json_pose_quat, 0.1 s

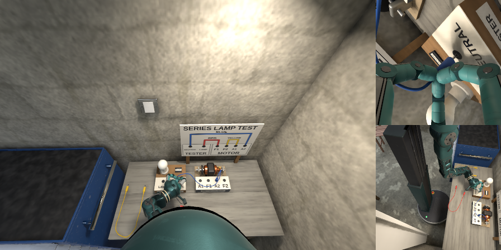R 455 65 92, 76 -19 -62, -9 92 -38, 2, tips 0 -10 137, 6 3 133, -9 5 137. Base. Camera 109 1 955, 67 1 -74, 1 -100 0
{"arm": {"position": [0.455, 0.065, 0.092], "rotation": [0.406, -0.122, 0.892, -0.160], "gripper": 0.002, "thumb": [0.000, -0.010, 0.137], "index": [0.006, 0.003, 0.133], "middle": [-0.009, 0.005, 0.137]}, "base": [0.000, 0.000, 0.000]}

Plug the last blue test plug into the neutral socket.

{"arm": {"position": [0.455, 0.067, 0.089], "gripper": 0.000, "thumb": [0.000, -0.005, 0.133], "index": [0.005, 0.002, 0.133], "middle": [-0.003, 0.001, 0.133]}}
